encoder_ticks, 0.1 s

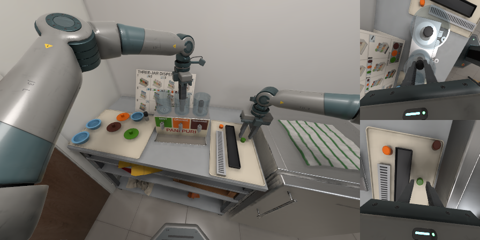R joints 98 54 -111 101 -88 76 -124, 599 -355 50, 0 0 -100, -16 -99 0, 41. L joints 113 9 -111 73 -63 81 165, 677 9 223, 0 0 -100, -95 -30 0, 25. Torso joints 629. Base. Head 2 42. Camera 140 1 580, 74 3 -67, 4 -100 0
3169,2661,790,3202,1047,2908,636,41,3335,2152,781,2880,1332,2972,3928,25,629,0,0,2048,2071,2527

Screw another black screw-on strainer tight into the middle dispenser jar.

3169,2661,790,3202,1047,2908,636,41,3335,2152,781,2879,1333,2973,3926,19,629,0,0,2048,2071,2527
